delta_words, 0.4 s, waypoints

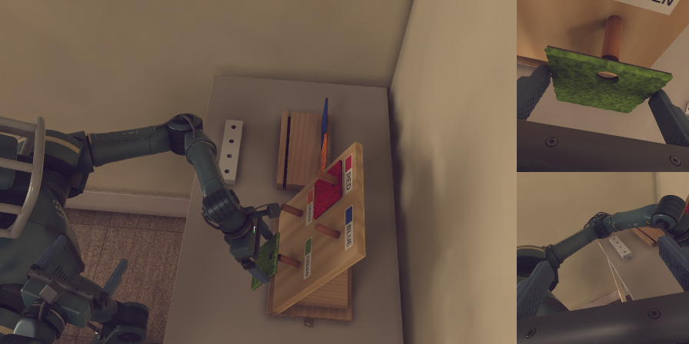R -270 933 542, 34 14 93, 94 5 -35, 110. L 44 1200 700, 46 88 -5, -9 -1 -100, 103. Base. Camera 1342, 2 79 62, 100 -2 0

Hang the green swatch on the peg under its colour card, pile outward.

R right 0 L right 29 down 15 near 2 tipaway 0 close 4
